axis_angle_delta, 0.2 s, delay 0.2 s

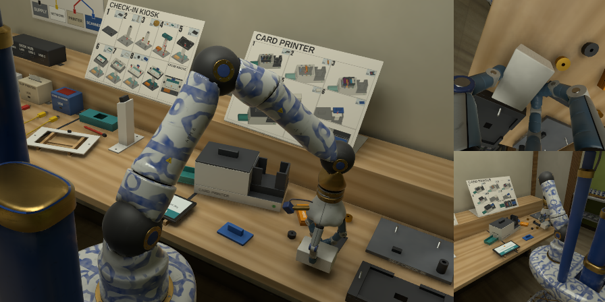R 409 -279 59, 0 -1 -100, 100 4 0, 40, tips 0 -45 146, 5 18 139, -8 18 139. Base. Camera -497 -477 817, 77 40 -50, 49 -87 7

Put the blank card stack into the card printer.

position: 3.9 4.4 6.8; rotation: -0.51 0.20 0.84 0.8; gripper: 2.5; thumb: 0.0 4.3 -1.7; index: -1.5 -2.4 -1.6; middle: 1.5 -2.3 -1.5
base: 0.0 0.0 0.0
